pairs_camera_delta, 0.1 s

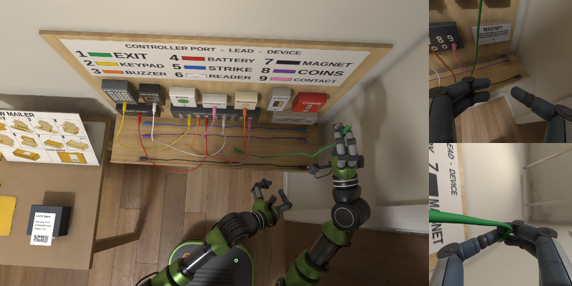R 285 -33 709, -28 -72 -63, -8 67 -74, 0, tips 0 -8 128, 12 4 129, -12 11 130. L 205 147 1077, 39 -62 69, 89 46 -9, 30, tips 0 24 130, 12 -23 131, -12 -23 131. Base. Camera 1268, -2 -22 -98

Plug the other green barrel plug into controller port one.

R: position x=-1 y=-3 z=-21 rotation rx=+0.4 ry=+0.3 rz=-0.6 thumb thumb_x=+0 thumb_y=+9 thumb_z=-5 index index_x=+0 index_y=-3 index_z=-2 middle middle_x=+0 middle_y=-18 middle_z=-14 | L: position x=+21 y=+9 z=+2 rotation rx=+0.0 ry=+2.0 rz=+0.1 grip=-1 thumb thumb_x=+0 thumb_y=+0 thumb_z=+0 index index_x=+0 index_y=+0 index_z=+0 middle middle_x=+0 middle_y=+0 middle_z=+0 | base forward=+0 left=+0 turn_left=+0.0
